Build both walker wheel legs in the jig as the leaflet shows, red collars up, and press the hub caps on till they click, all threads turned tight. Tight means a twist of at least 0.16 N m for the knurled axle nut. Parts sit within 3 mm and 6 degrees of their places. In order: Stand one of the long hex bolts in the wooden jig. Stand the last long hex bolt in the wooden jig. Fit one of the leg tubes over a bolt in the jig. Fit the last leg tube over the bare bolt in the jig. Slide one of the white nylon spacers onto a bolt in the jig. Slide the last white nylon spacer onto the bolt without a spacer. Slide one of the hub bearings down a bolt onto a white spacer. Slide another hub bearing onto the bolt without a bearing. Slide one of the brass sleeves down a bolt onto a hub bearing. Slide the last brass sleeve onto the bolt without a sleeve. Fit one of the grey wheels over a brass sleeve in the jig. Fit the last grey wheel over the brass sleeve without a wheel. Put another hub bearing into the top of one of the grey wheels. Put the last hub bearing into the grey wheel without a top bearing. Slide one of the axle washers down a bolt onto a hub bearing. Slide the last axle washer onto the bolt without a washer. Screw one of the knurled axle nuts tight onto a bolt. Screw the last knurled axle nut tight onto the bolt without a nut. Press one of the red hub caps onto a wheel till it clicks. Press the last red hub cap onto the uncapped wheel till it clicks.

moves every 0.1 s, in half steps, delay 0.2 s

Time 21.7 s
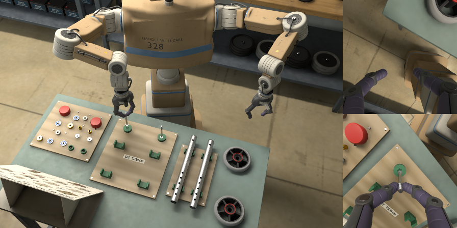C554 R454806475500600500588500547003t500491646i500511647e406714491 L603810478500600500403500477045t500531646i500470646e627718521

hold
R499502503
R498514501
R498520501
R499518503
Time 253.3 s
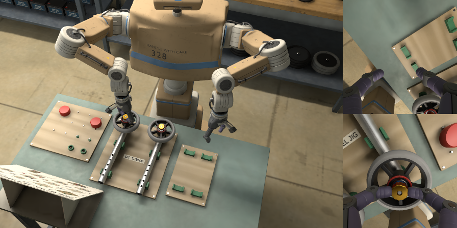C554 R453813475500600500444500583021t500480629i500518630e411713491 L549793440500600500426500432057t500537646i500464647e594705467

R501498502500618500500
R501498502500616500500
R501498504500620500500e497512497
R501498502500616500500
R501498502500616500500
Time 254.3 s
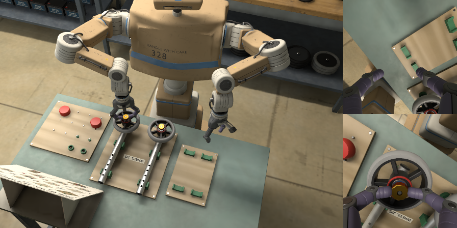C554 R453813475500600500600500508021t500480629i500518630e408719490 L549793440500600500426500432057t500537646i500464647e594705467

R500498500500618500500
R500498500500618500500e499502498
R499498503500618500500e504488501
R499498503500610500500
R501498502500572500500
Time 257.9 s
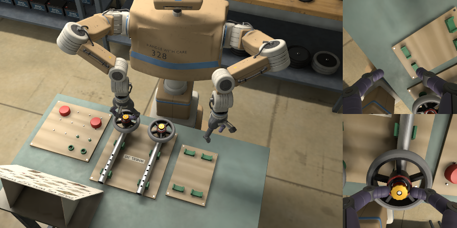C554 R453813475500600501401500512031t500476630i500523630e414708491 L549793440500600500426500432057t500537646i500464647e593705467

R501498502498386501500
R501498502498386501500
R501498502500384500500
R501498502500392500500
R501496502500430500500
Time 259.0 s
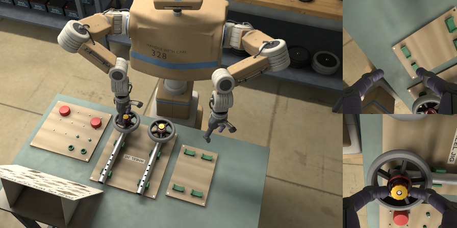C554 R453813475500600500474500404031t500476630i500523630e415706492 L549793440500600500426500432057t500537646i500464647e594705467

Rt500498500i500495500
R501498502t500504497i500490495
Rt500511493i500481488
R501498502500508500500t500518489i500475482
R501498504500546500500t500517490i500476484
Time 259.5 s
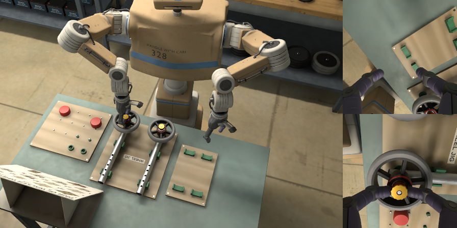C554 R453813475500600500473500404022t500479630i500518631e415706492 L549793440500600500426500432057t500537646i500464647e594705467

R499498504500588500500t500519490i500474484e497506499
R499498503500612500500
R499498503500618500500i500474483
R499498503500620500500
R499498504500616500500
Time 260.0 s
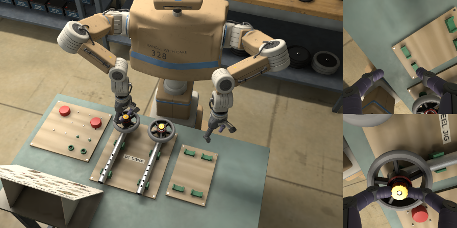C554 R453813475500600500430500429020t500481630i500518630e415707492 L549793440500600500426500432057t500537646i500464647e594705467

R499498504500618500500e493512498
R501498504500616500500
R501498502500618500500
R501498502500620500500
R499498504500618500500e497512497
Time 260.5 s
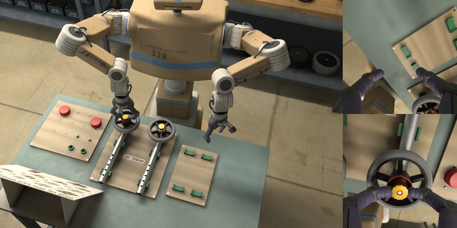C554 R453813475500600501403500524020t500481630i500518630e412711491 L549793440500600500426500432057t500537646i500464647e594705467

R501498504501618502500
R501498504501618502500
R501498504500616500500e497512497
R501498504500618500500
R501498502500616500500
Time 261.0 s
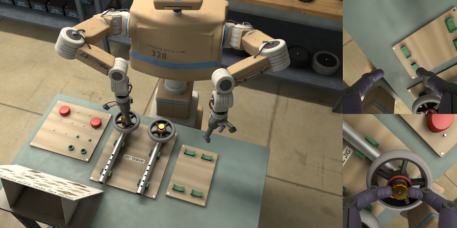C554 R453813475500600500473500596020t500481630i500518630e410714491 L549793440500600500426500432057t500537646i500464647e594705467

R501498502500620500500e495514497
R501498502500618500500
R501498502500618500500e499508498
R501500502500618500500
R501498502500618500500
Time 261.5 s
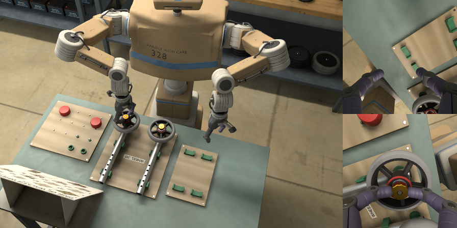C554 R453813475500600500570500572020t500481630i500518630e409717490 L549793440500600500426500432057t500537646i500464647e594705467

R501498502500616500500
R501500502499616498500e497510499
R501500502499616498500
R501498502500618500500
R501498502500618500500
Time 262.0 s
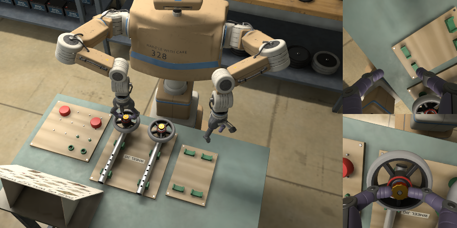C554 R454813475500600500597500477020t500481630i500518630e408719490 L549793440500600500426500432057t500537646i500464647e594705467

R501498502500616500500e495510497
R499500503500610500500
R501500502500572500500
R501498502499528498500
hold
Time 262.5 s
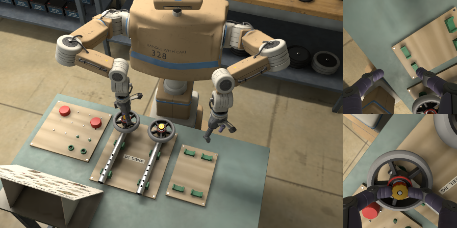C554 R453813475499600500530500405020t500481630i500518630e408722489 L549793440500600500426500432057t500537646i500464647e594705467

hold
hold
Rt500510494i500483491
R501498502500496500500t500501500i500498500
R501498502500482500500t500498500i500502500
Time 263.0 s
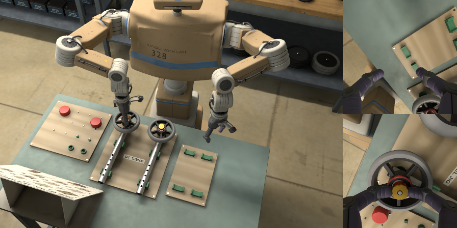C554 R453813475500600500518500402020t500481630i500518630e407722490 L549793440500600500426500432057t500537646i500464647e594705467

R501498502500464500500t500496500i500504500
R501500502498434501500t500495500i500505500e506492500
R501498502498408501500
R501496504500390500500t500498500
R501496504500388500500
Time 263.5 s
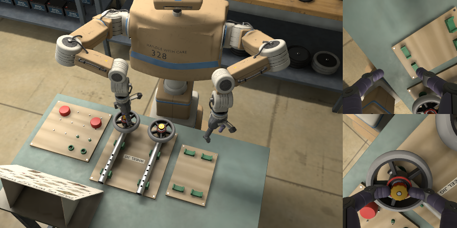C554 R454813475500600500550500413029t500477630i500522631e407722490 L549793440500600500426500432057t500537646i500464647e594705467

R501498504500388500500e506490500
R501498504500388500500
R499498504500388500500
R499498504500388500500
R499498503498388501500e506488500
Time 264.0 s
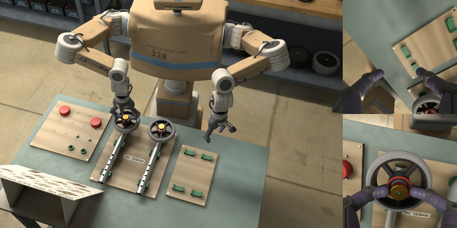C554 R454813475500600500600500494032t500475630i500524631e408719490 L549793440500600500426500432057t500537646i500464647e594705467

R499498503498390501500
R501496502500390500500
R499498504500388500500
R499498503500388500500e507488502
R499498503498388501500
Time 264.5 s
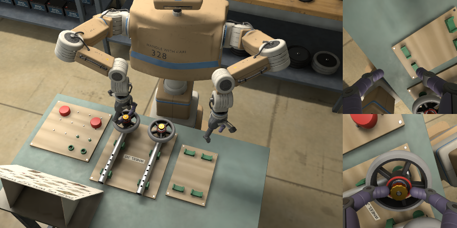C554 R454813475500600500560500580032t500475630i500524631e409717490 L549793440500600500426500432057t500537646i500464647e594705467

R501496502498390501500
R501496502500390500500
R499498503500390500500e506490500
R498498501500388500500
R499496503500388500500
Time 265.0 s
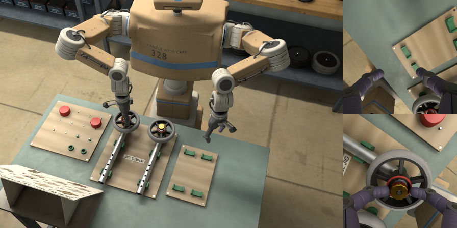C554 R453813475500600500466500594032t500475630i500524631e410714491 L549793440500600500426500432057t500537646i500464647e594705467

R499498503500388500500
R501498502500386500500e507488502
R500498500500386500500
R500496500500388500500
R500496500499388498500
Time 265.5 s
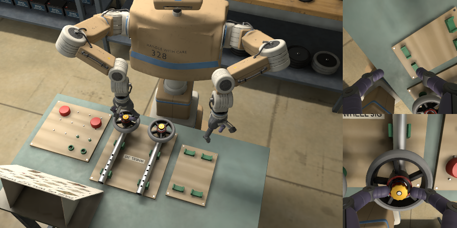C554 R453813475500600501403500524032t500475630i500524631e412711491 L549793440500600500426500432057t500537646i500464647e594705467

R501498502499390498500e509488501
R501498502500390500500
R501498502498388501500
R501498502500396500500
R501498502500432500500
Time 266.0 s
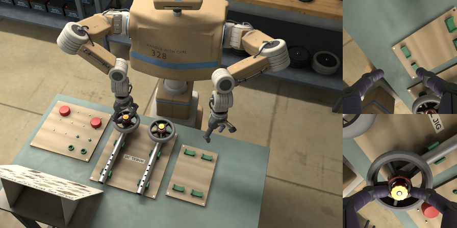C554 R453813475499600500427500432032t500475630i500524631e414708491 L549793440500600500426500432057t500537646i500464647e594705467

R501498502500472500500
hold
hold
Rt500507500i500495500
R499496503
Ri500495500
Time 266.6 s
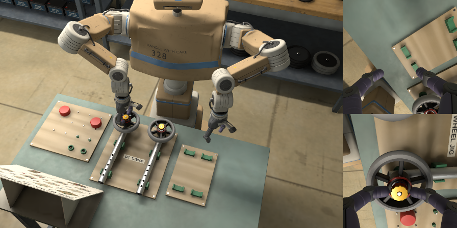C554 R453813475500600500460500408032t500475630i500524631e415707491 L549793440500600500426500432057t500537646i500464647e594705467

Rt500498500i500495500
Rt500501498i500494497
Rt500508494i500484490
Rt500517490i500477484
Rt500517490i500476483
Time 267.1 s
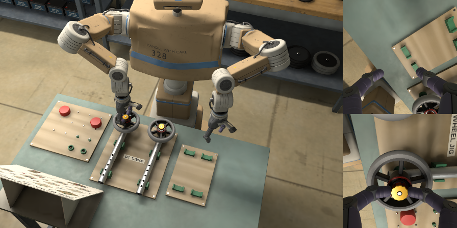C554 R453813475500600500460500409023t500479630i500518631e415707492 L549793440500600500426500432057t500537646i500464647e594705467

R501496502500508500500t500518490i500474484
R501496502500544500500
R499496503500582500500i500474483e494506500
R499498504500604500500
R499498504500608500500
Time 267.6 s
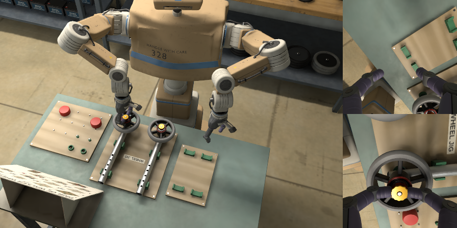C554 R453813475499600500449500414020t500481629i500518630e415708491 L549793440500600500426500432057t500537646i500464647e594705467

R499498504500608500500
R499498503500608500500e493508498
R499498503498608501500
R501498504498612501500
R501498504500610500500
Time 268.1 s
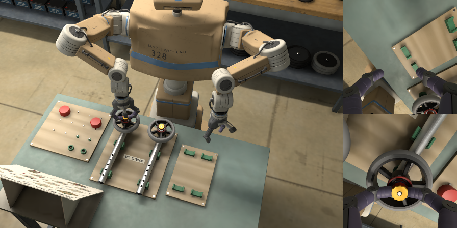C554 R453813475500600501401500490020t500481630i500518630e413710491 L549793440500600500426500432057t500537646i500464647e594705467

R501498504500610500500
R501496504500610500500e497508499
R501496504500608500500
R501496504500608500500
R501496502500610500500
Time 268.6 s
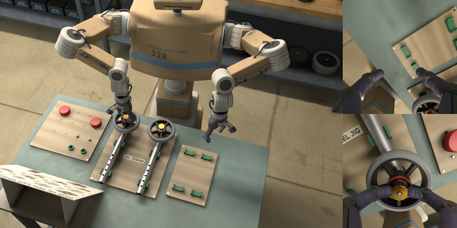C554 R453813475500600500437500577020t500481630i500517630e411713491 L549793440500600500426500432057t500537646i500464647e594705467

R501496502500610500500e497508497
R501496502500608500500
R503496501500610500500
R503496501500610500500
R501496502500612500500e499508498
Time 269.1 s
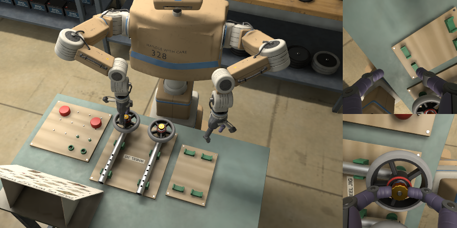C554 R453813475500600500528500596020t500481630i500518630e410715490 L549793440500600500426500432057t500537646i500464647e594705467

R501496502500610500500
R501496502500610500500
R501496502500608500500
R501496502500608500500e497508499
R501496502500612500500
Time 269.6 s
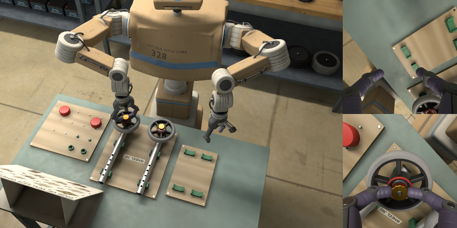C554 R454813475500600500595500531020t500481630i500518630e409718490 L549793440500600500426500432057t500537646i500464647e594705467

R501496502499610498500
R501496502499604498500e496508499
R501496502500568500500
hold
hold
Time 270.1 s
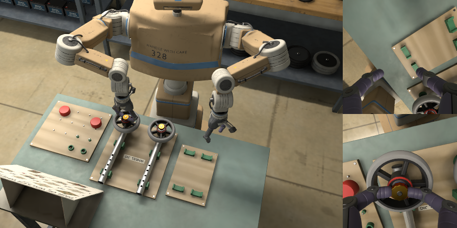C554 R454813475500600500581500441020t500481630i500518630e408721490 L549793440500600500426500432057t500537646i500464647e594705467

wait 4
R501496502
hold
hold
R501496502500488500500
R501496502500470500500
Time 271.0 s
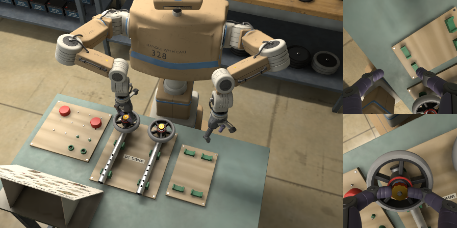C554 R454813475500600500573500432020t500481630i500518631e408720490 L549793440500600500426500432057t500537646i500464647e594705467

R501494502500448500500
R501494504500438500500
R501496504500458500500
R501496502500484500500
hold
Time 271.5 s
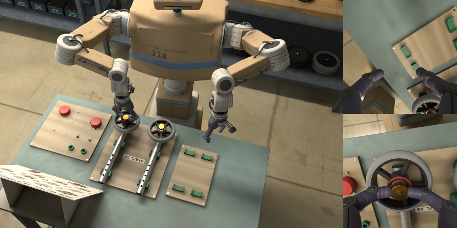C554 R454813475500600500591500459019t500481630i500517631e408720490 L549793440500600500426500432057t500537646i500464647e594705467

hold
R499496504498498501500t500513492i500479487
Rt500505498i500492497
R501494502500498500500t500499500i500501500
R501490502500496500500t500497500i500503500
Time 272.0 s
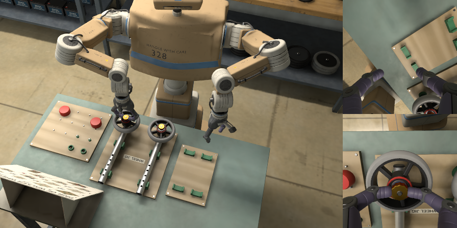C554 R454813475500600500594500466019t500481630i500517631e408720490 L549793440500600500426500432057t500537646i500464647e594705467

R499466503500490500500t500495500i500505500
R489444506500484500500t500485501i500517502e488460521
R457448517500478500500t500482508i500521509e460462539
R419468529500472500500t500486508i500516508e431480557
R398488535500472500500i500508506
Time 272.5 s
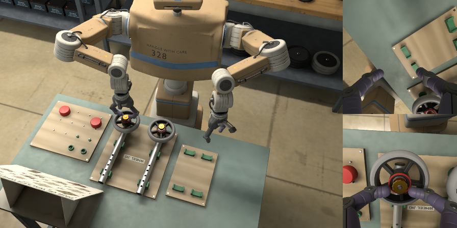C554 R453807475500600500596500473032t500475631i500523632e407716492 L549793440500600500426500432057t500537646i500464647e594705467

R392500536503472501500
R394510536503472501500
R398518536501472502500
R400528536501474502500
R402534535501474502500e447536575
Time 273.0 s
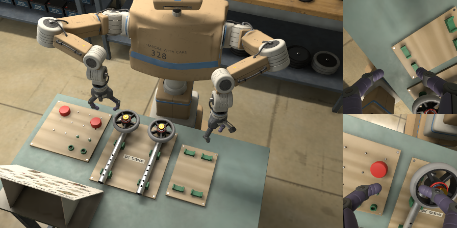C554 R428805483501600500600499498062t500461639i500540640e386716510 L549793440500600500426500432057t500537646i500464647e594705467

R402538535501472502500t500499501
R400538534499472503500
R401538533499472503500
R403536533499474503500
R403536533499474503500
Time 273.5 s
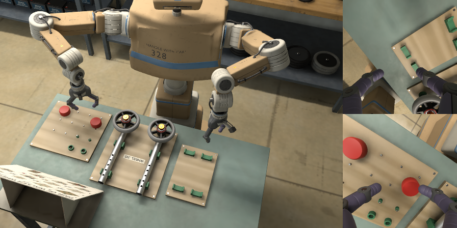C554 R402814491501600500598499522063t500460639i500540640e372726531 L549793440500600500426500432057t500537646i500464647e594705467

R406536534499474503500
R420530527499478504500
R441520520499484504500
R470508510499490503500
R489500504501496502500
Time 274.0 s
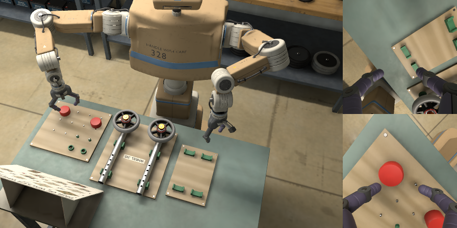C554 R379824500501600500590499543063t500460640i500540640e368736548 L549793440500600500426500432057t500537646i500464647e594705467

hold
hold
hold
hold
R504496501
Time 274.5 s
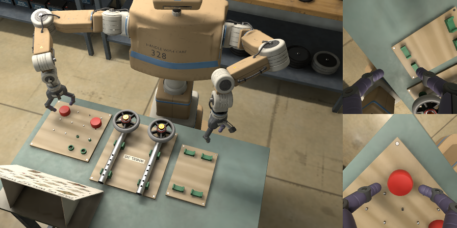C554 R374825501500600501589500546063t500460640i500540640e368737549 L549793440500600500426500432057t500537646i500464647e594705467

R504496499
hold
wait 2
R503512503
R504528501
R504534501
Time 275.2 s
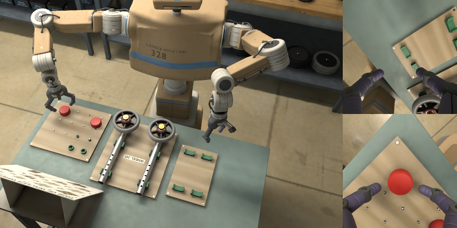C554 R374825500500600501589500546063t500460640i500540640e368737549 L549793440500600500426500432057t500537646i500464647e594705467

R503528501
R503514503498500501500
hold
hold
hold
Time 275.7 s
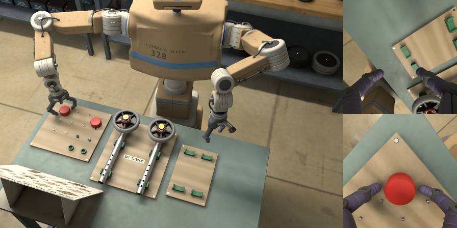C554 R375833500500600501589500546063t500460640i500540640e368738547 L549793440500600500426500432057t500537646i500464647e594705467

Rt500503497i500495493
Rt500505493
Ri500495493
Ri500495495
Ri500495497
Rt500501499i500495498
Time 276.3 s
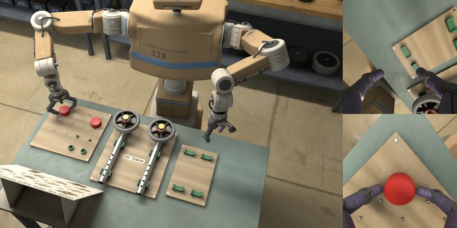C554 R375833500500600500589500546053t500465634i500534634e368738547 L549793440500600500426500432057t500537646i500464647e594705467

Rt500501501i500500499
Rt500507503i500490497
Rt500516499i500479491
Rt500523495i500472486
R503494501t500522492i500474487
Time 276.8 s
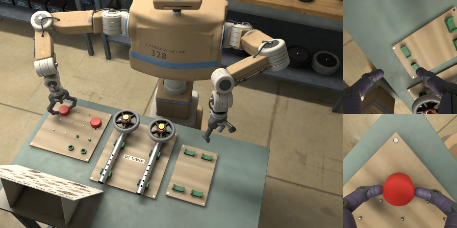C554 R375833500500600500589500546049t500465634i500531630e368738547 L549793440500600500426500432057t500537646i500464647e594705467

R503472501t500523487i500471485
R506448500t500522486i500471486
R525438494
R550440485t500520488
R576450476
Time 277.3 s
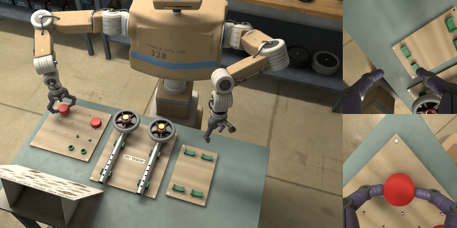C554 R375828500500600500589500546045t500468634i500529630e368737549 L549793440500600500426500432057t500537646i500464647e594705467

R593458471
R602462470
R606460471e523456418
R606462471e533442415
R604462469e546440411
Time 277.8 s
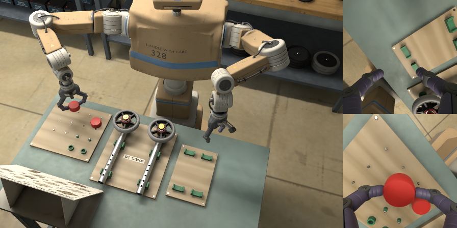C554 R394816494499600500589501546045t500468632i500530630e370731537 L549793440500600500426500432057t500537646i500464647e593705467

R604462469e550444416
R604462469
R606470469
R609476467
R609486467
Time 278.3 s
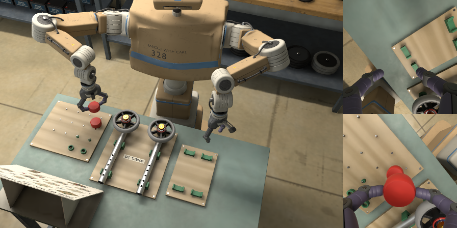C554 R420807486499600500589501546045t500468632i500530630e381717516 L549793440500600500426500432057t500537646i500464647e593705467

R609492467e583486428
R610496469e590490434
R610498469e593498439
R607500468e592502448
R606498469e595502457
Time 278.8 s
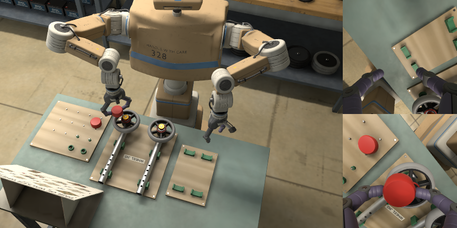C554 R447804477499600500589501546045t500468632i500530630e403712496 L549793440500600500426500432057t500537646i500464647e593705467

R606498469e598504465
R604498469e597506474
R604500469
R602500470
R584498474
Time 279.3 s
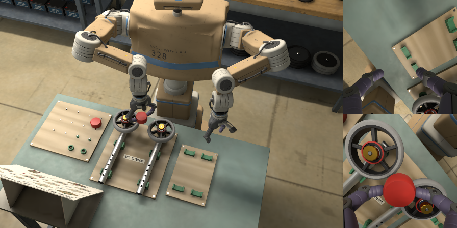C554 R475804468499600501589500546045t500468632i500530630e429713485 L549793440500600500426500432057t500537646i500464647e593705467

R559498482
R529498492
R508498499
hold
hold
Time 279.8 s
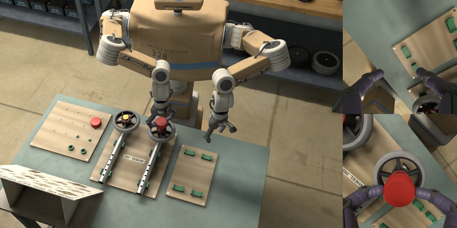C554 R494804462499600501589500546045t500468632i500530630e448715484 L549793440500600500426500432057t500537646i500464647e593705467

R499496503499500498500
hold
R497506503497500499500
R497520503497500497500
R497528503
